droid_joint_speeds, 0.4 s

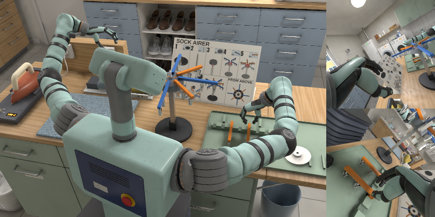R joints 67 44 -46 55 141 -109 -49, 561 -218 966, 0 0 -100, -24 97 0, 20, tips 12 23 104, 20 56 105, 5 55 105. L joints 57 75 -13 56 164 -110 -5, 516 427 1215, 4 -54 -84, -64 64 -43, 48, tips 13 -9 104, 18 -70 105, 3 -70 105. Torso joints 281. Base. Camera -454 -434 1879, 65 41 -64, 48 -87 -7

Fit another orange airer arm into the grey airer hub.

[-0.01, -0.03, 0.00, -0.05, -0.02, 0.01, -0.03, 0.76, 0.000, 0.000, 0.000, 0.000, 0.000, 0.000, 0.000, 0.000, 0.000, 0.00, 0.00, 0.00, 0.00, 0.00, 0.00, 0.00, 0.41, 0.000, 0.000, 0.000, 0.000, 0.000, 0.000, 0.000, 0.000, 0.000, 0.000, 0.000, 0.000, 0.000]
